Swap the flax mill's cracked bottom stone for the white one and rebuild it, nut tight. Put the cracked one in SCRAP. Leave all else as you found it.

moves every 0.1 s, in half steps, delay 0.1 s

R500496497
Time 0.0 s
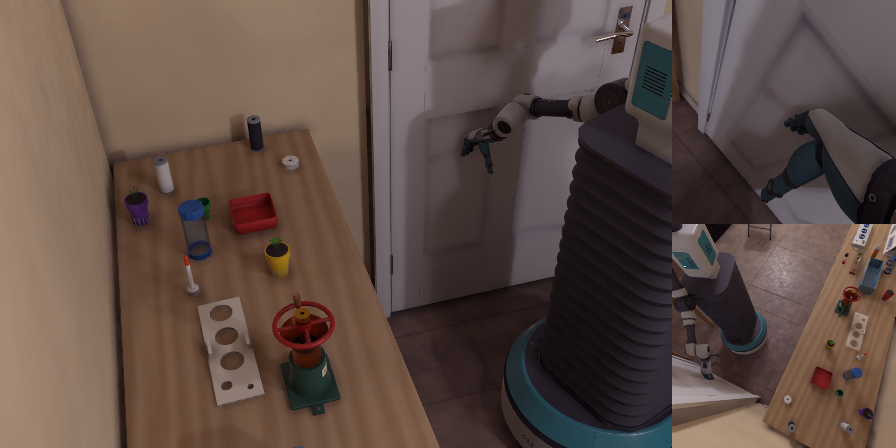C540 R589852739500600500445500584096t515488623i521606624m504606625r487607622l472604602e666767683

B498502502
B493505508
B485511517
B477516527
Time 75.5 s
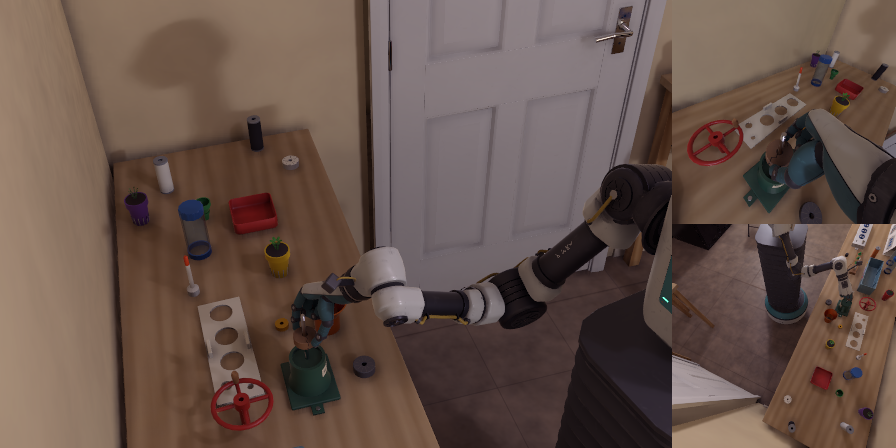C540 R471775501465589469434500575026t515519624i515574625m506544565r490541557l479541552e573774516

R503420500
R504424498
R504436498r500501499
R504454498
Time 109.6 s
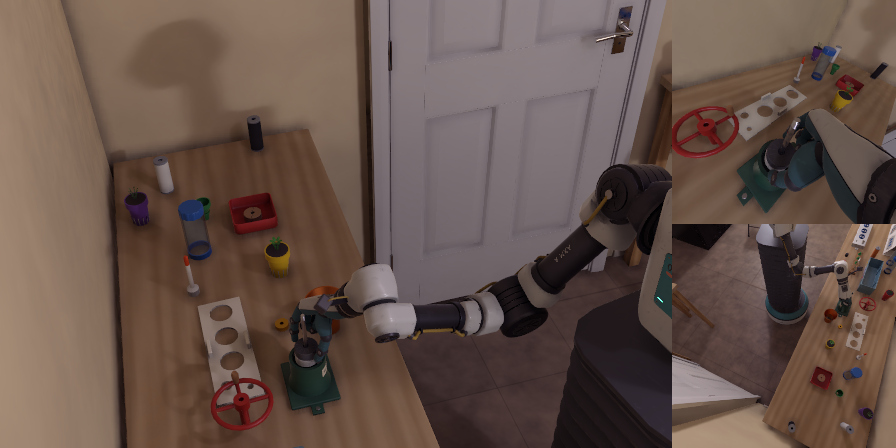C540 R470787501471592474434501575038t514510624i514583625m507543568r490541559l478541554e573775512

Rm500501504r500500504l500500503
R504492498r500500502l500500502
R509478504r500500502
R516460509m500500501r500500502
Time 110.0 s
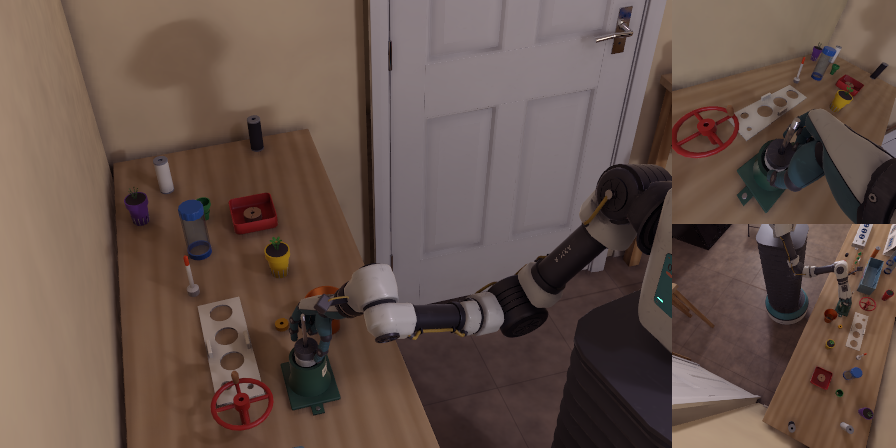C540 R471786501471592474434501575038t515511624i514583625m507544573r490541564l478540558e573775512

R519446514l501500501
R521438516r500499501
R521434516r500499501
R521436518500502500500
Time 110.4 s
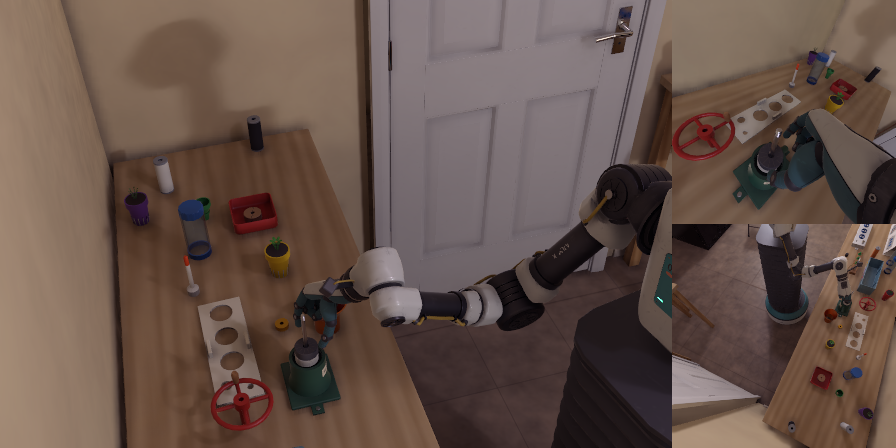C540 R474776504471592474434500575038t515511624i514583625m507544574r490541566l479539559e571773517

R520450540500508500500
R520468563500516500500
R523488582500524500500
R527502588500530500500
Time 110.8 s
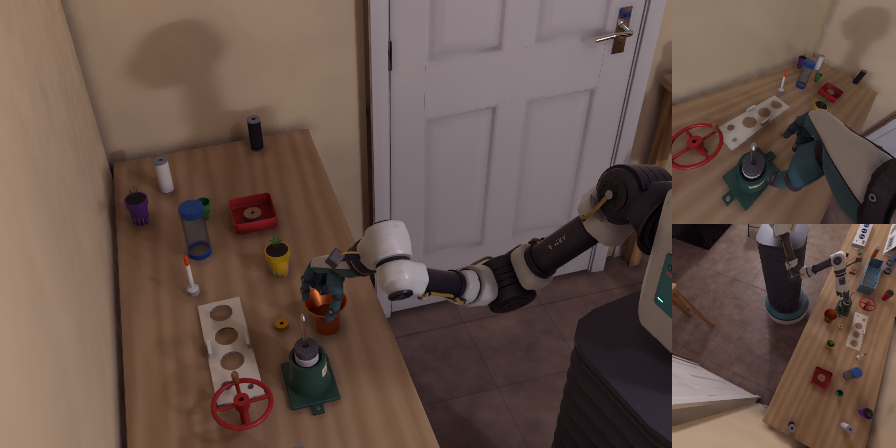C540 R478767514469592477440500580038t515511624i514583625m507544574r490540566l479539559e570769531

R527514588500532500500
R524522581500532500500
R520536573502530501500
R519548564502528501500
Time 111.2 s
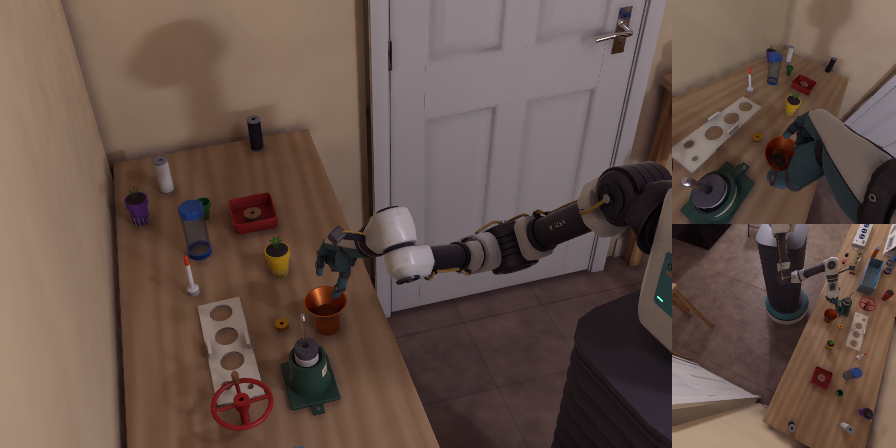C540 R482771530465592483457501590038t515511624i514583625m507544574r490540566l479539559e575765545

R512552541500522500500
R506546519500514500500
R500528503
R501510498500502500500
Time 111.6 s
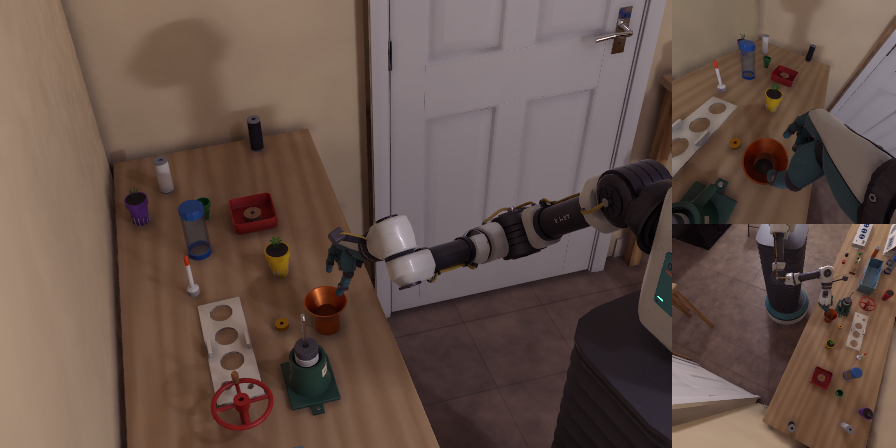C540 R484781540462592489472500596038t515511624i514583625m507544574r490540566l479539559e580764551

hold
hold
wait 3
R498496499
hold
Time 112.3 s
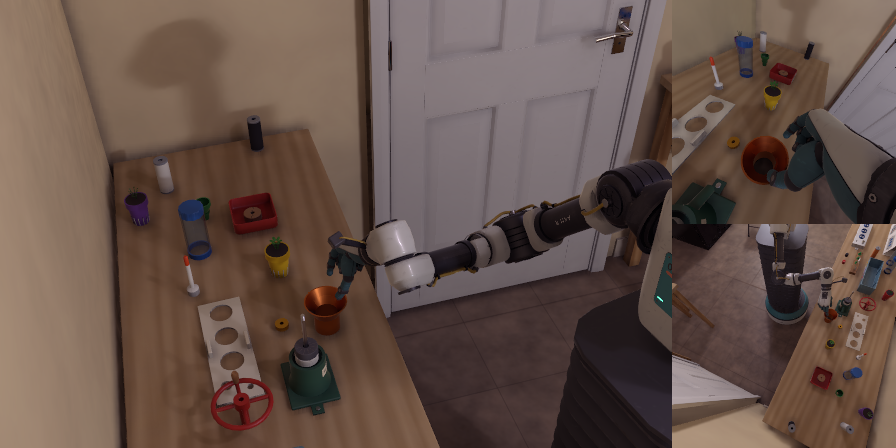C540 R484782540462592489473500596038t515511624i514583625m507544574r490540566l479539559e581764550

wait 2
Rt500499500i501501500m500500501
Rt500495501i502507501m499501512
Rt500487501i505515501m498512533
Rt500481499i506519499m499541547
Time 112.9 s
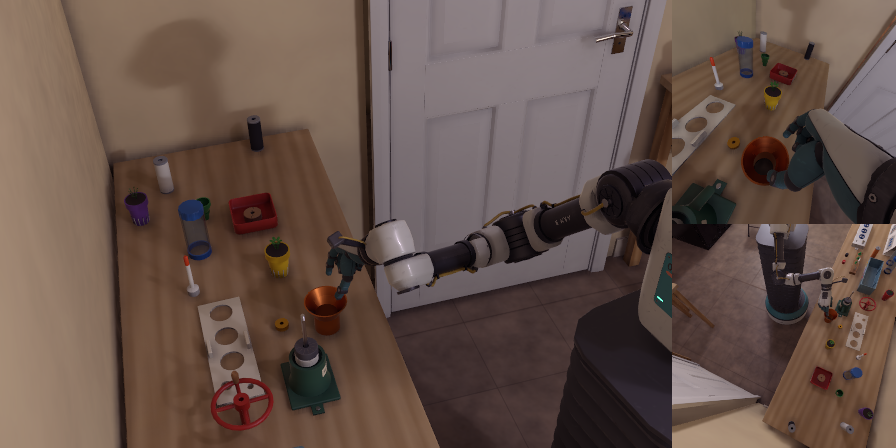C540 R484782540462592489473500596043t515508625i516587626m506543581r490540566l479539559e580764550

Rt500483498i507515498m500555537
Rt500489498m502549518
Rm502529503
Rm501512500
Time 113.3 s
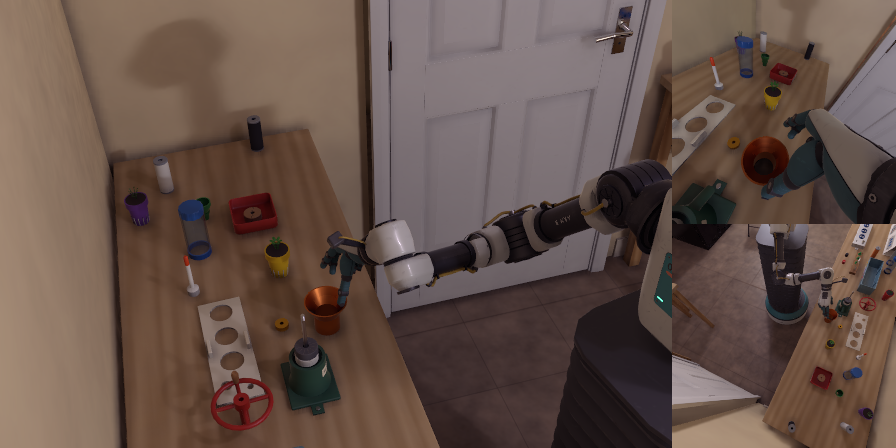C540 R484782540462592489473500596096t515489623i523606624m506599626r490540566l479539559e580764550

hold
R494504495
R478516489
R472530484501502498500
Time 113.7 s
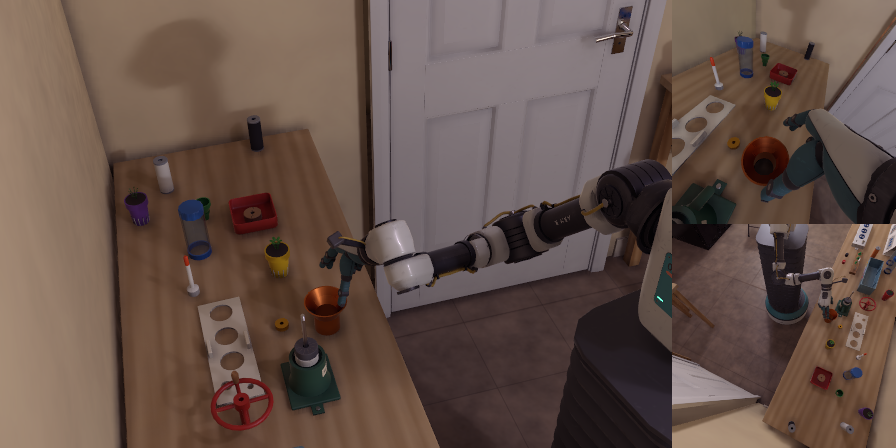C540 R483783540462592489473500596096t515488623i524606624m507606626r490540566l479539559e579766547

R480542487
R490546493
R500544497
R503532500
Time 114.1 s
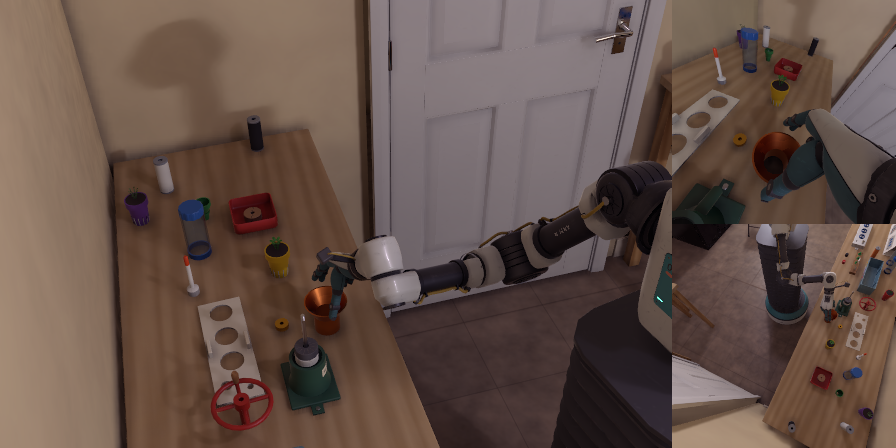C540 R479792538463592490474500596096t515488623i524606624m507606626r490540566l479539559e579771539

R503516500
hold
hold
hold
